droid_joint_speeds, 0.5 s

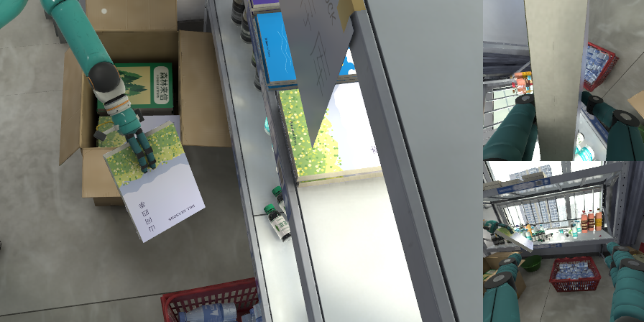R joints -12 15 56 138 120 -51 31, 331 -387 767, 91 41 -7, 40 -91 -8, 126, tips 0 -75 146, 12 74 147, -12 74 147. L joints 82 87 -54 115 81 -24 3, 607 170 719, 54 -62 -57, -37 43 -82, 19, tips 0 33 145, 12 -3 145, -12 -2 146. Torso joints 229. Base. Camera 825 -589 2372, 0 44 -90, 99 15 8

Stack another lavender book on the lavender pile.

[0.00, 0.00, 0.00, -0.01, 0.01, -0.01, -0.01, 0.00, 0.000, 0.000, 0.000, 0.000, 0.000, 0.000, 0.000, 0.000, 0.000, 0.00, 0.00, 0.01, 0.01, -0.06, 0.00, 0.04, 0.97, 0.000, 0.000, 0.000, 0.000, 0.000, 0.000, 0.000, 0.000, 0.000, 0.000, -0.004, -0.030, -0.108]
